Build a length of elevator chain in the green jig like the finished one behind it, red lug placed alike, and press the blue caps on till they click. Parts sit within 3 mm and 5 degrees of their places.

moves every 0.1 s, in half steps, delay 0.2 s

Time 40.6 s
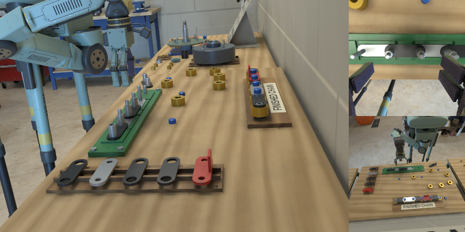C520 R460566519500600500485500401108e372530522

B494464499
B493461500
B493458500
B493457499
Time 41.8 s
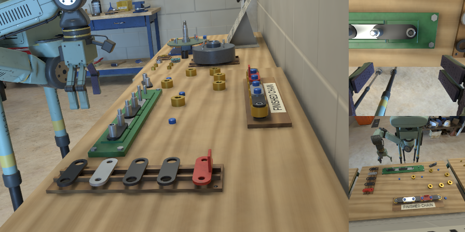C520 R440566475500600500485500401108e352530479

B498487500
B499494500
hold
hold
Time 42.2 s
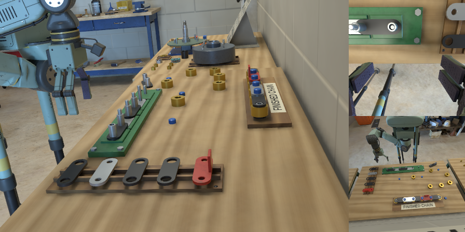C520 R437566469500600500485500401108e350530473

hold
hold
R512502526500498500500
R524504556500496500500
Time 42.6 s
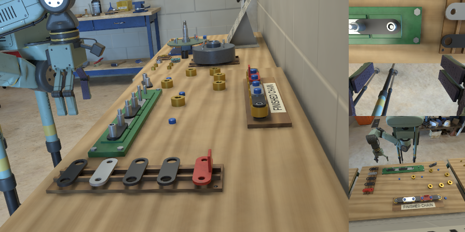C520 R437566469500600500485500401108e350530473

R536508582500494500500
R542508597500494500500
R545510605500492500500e563494472
R544510607500492500500e573496470
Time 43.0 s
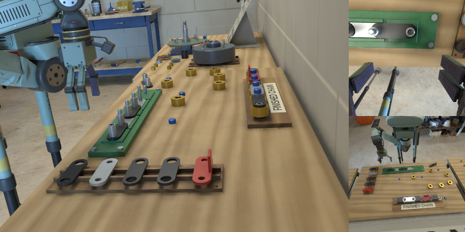C520 R443567483500600499488499401108e356526472

R544510607502492500500e578490475
R540508608502492500500e591492474
R538508610502492500500e601496476
R538510608502492500500e614502479
